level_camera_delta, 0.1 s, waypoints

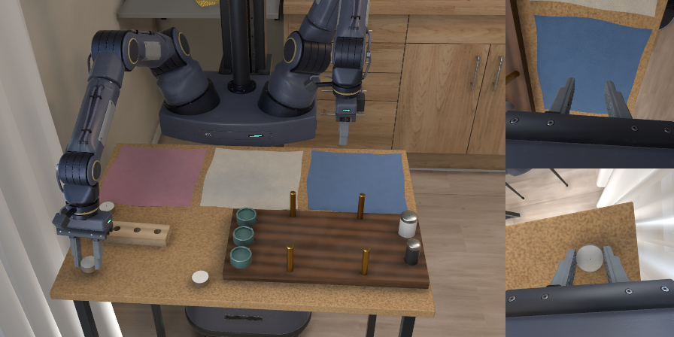R -399 991 960, -5 96 -27, -98 0 18, 37. L 198 880 1269, 0 100 0, 10 0 100, 41. Base. Camera 1026, -2 61 79, 100 3 0

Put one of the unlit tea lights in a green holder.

R502455500499500500498 L500500500500499500500 B500500500
